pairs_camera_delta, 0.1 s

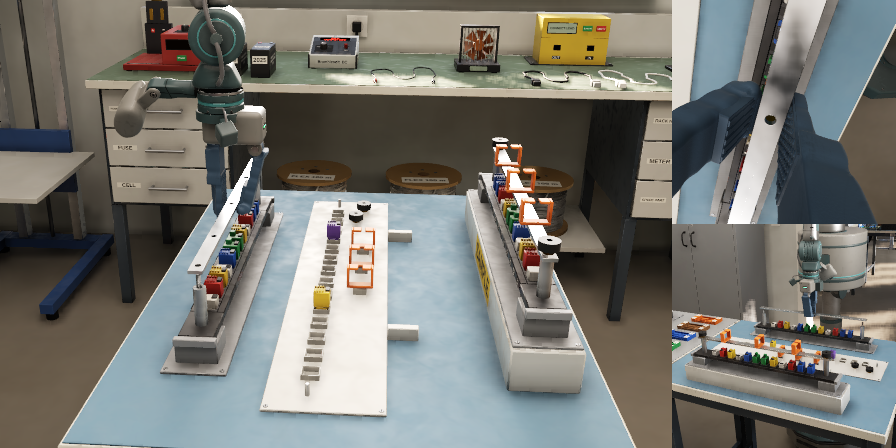R -161 -23 1108, -1 92 38, -100 -4 6, 17. Base. Camera 504, 1 -93 -38

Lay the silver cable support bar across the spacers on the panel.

position x=+0 y=+4 z=+1 grip=-17 | base forward=+0 left=+0 turn_left=+0.0
